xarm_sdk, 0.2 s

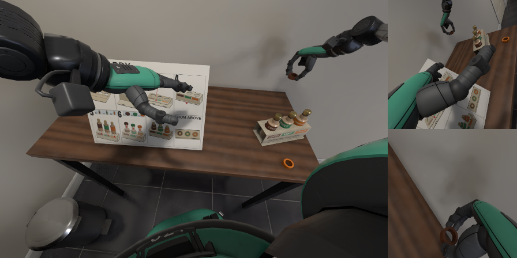R 511 -599 164, 3 -1 -100, 100 7 3, 28, tips 15 23 124, 24 66 126, 6 68 125, -10 42 56, -22 42 51. L 368 -14 239, 5 -12 -99, -38 91 -13, 82, tips 116 -44 45, 27 -143 97, 3 -139 116, -7 -127 114, -17 -39 55. Base. Camera 121 -23 487, 57 -20 -80, -29 -96 3
right.set_servo_cartesian([511.3, -598.7, 164.5, 178.2, 0.4, 94.0])
right.set_gripper_position(251)
right.move_thumb(15.4, 23.3, 124.4)
right.move_index(23.7, 65.6, 126.0)
right.move_middle(6.4, 67.7, 125.0)
right.move_ring(-9.7, 42.5, 55.8)
right.move_little(-22.1, 42.0, 50.8)
left.set_servo_cartesian([368.4, -13.7, 239.4, -172.3, 0.1, -157.3])
left.set_gripper_position(727)
left.move_thumb(115.9, -44.1, 45.4)
left.move_index(27.1, -143.0, 97.1)
left.move_middle(2.7, -139.4, 116.0)
left.move_ring(-7.1, -127.1, 113.6)
left.move_little(-16.9, -39.5, 54.7)
base.move(0.0, 0.0, 0.0)

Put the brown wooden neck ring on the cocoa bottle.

right.set_servo_cartesian([490.9, -578.7, 180.5, 178.7, 0.2, 95.6])
right.set_gripper_position(118)
right.move_thumb(16.8, 38.6, 120.7)
right.move_index(22.7, 57.3, 123.8)
right.move_middle(6.1, 61.7, 123.0)
right.move_ring(-9.8, 42.7, 55.6)
right.move_little(-21.6, 41.7, 51.1)
left.set_servo_cartesian([367.6, -14.0, 240.3, -172.2, 0.2, -157.4])
left.set_gripper_position(721)
left.move_thumb(115.9, -43.8, 44.6)
left.move_index(27.0, -143.1, 97.0)
left.move_middle(-1.3, -138.5, 116.6)
left.move_ring(-3.3, -127.3, 112.9)
left.move_little(-16.6, -39.0, 55.1)
